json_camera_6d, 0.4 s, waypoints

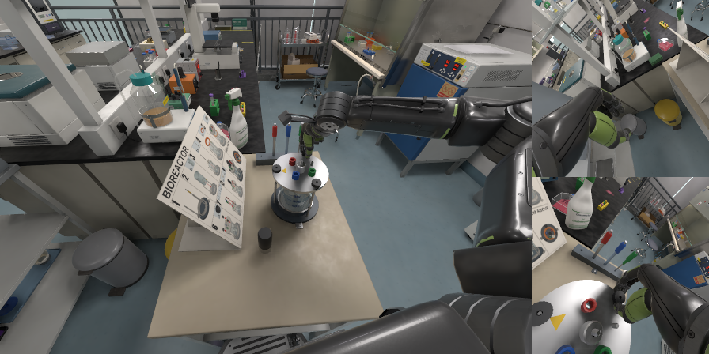R 130 -81 625, 0 69 72, 1 -72 69, 17, tips 10 32 123, 24 62 124, 7 66 126, -10 43 56, -22 42 51. L -476 -42 256, -1 69 72, 25 70 -67, 32, tips 15 -23 124, 21 -71 125, 4 -70 125, -12 -71 121, -27 -72 109. Base. Head -15 46. Camera 581, 0 -69 -72
{"right": {"position": [0.130, -0.081, 0.625], "rotation": [-1.000, -0.011, 0.004, 0.010, -0.720, 0.694], "gripper": 0.017, "thumb": [0.010, 0.032, 0.123], "index": [0.024, 0.062, 0.124], "middle": [0.007, 0.066, 0.126], "ring": [-0.010, 0.043, 0.056], "little": [-0.022, 0.042, 0.051]}, "left": {"position": [-0.476, -0.042, 0.256], "rotation": [0.967, -0.175, 0.186, 0.255, 0.698, -0.669], "gripper": 0.032, "thumb": [0.015, -0.023, 0.124], "index": [0.021, -0.071, 0.125], "middle": [0.004, -0.070, 0.125], "ring": [-0.012, -0.071, 0.121], "little": [-0.027, -0.072, 0.109]}, "base": [0.000, 0.000, 0.000], "head": [-0.260, 0.803]}

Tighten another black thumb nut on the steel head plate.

{"right": {"position": [0.132, -0.082, 0.624], "rotation": [-0.988, -0.112, 0.102, 0.152, -0.714, 0.684], "gripper": 0.002, "thumb": [0.021, 0.063, 0.109], "index": [0.021, 0.048, 0.119], "middle": [0.005, 0.046, 0.117], "ring": [-0.011, 0.043, 0.055], "little": [-0.022, 0.042, 0.051]}, "left": {"position": [-0.476, -0.042, 0.256], "rotation": [0.967, -0.175, 0.186, 0.255, 0.698, -0.669], "gripper": 0.032, "thumb": [0.016, -0.024, 0.124], "index": [0.021, -0.071, 0.125], "middle": [0.004, -0.070, 0.125], "ring": [-0.012, -0.071, 0.121], "little": [-0.027, -0.073, 0.109]}, "base": [0.000, 0.000, 0.000], "head": [-0.257, 0.803]}
